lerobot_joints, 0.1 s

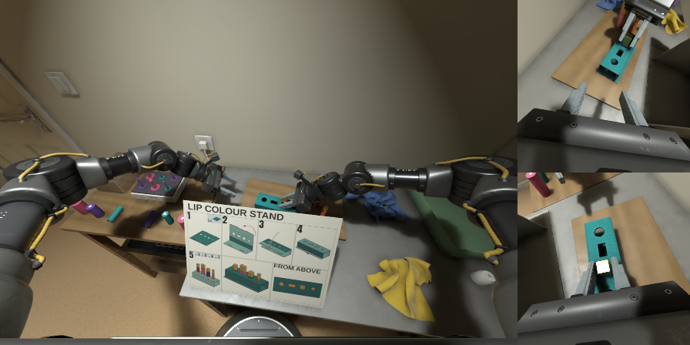R joints 79 39 -109 103 -24 -4 -106, 535 -100 875, 21 65 -73, 95 -31 0, 27. L joints 76 36 -96 84 -36 23 -125, 580 101 912, 2 -77 -64, -100 -3 0, 60. Torso joints 764. Base. Camera 131 0 1462, 70 0 -72, 0 -100 0
{"right_j1.pos": 78.7, "right_j2.pos": 38.8, "right_j3.pos": -108.6, "right_j4.pos": 103.0, "right_j5.pos": -24.1, "right_j6.pos": -4.1, "right_j7.pos": -106.5, "right_grip.pos": 25, "left_j1.pos": 76.3, "left_j2.pos": 35.8, "left_j3.pos": -95.9, "left_j4.pos": 84.4, "left_j5.pos": -35.8, "left_j6.pos": 22.5, "left_j7.pos": -125.5, "left_grip.pos": 54, "t1.pos": 764.4, "forward.pos": 0.0, "left.pos": 0.0, "turn_left.pos": 0.0}

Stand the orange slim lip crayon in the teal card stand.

{"right_j1.pos": 79.2, "right_j2.pos": 39.1, "right_j3.pos": -108.4, "right_j4.pos": 103.5, "right_j5.pos": -24.5, "right_j6.pos": -3.9, "right_j7.pos": -106.1, "right_grip.pos": 31, "left_j1.pos": 76.3, "left_j2.pos": 35.8, "left_j3.pos": -95.9, "left_j4.pos": 84.5, "left_j5.pos": -35.8, "left_j6.pos": 22.5, "left_j7.pos": -125.5, "left_grip.pos": 54, "t1.pos": 764.5, "forward.pos": -0.1, "left.pos": 0.0, "turn_left.pos": 0.0}
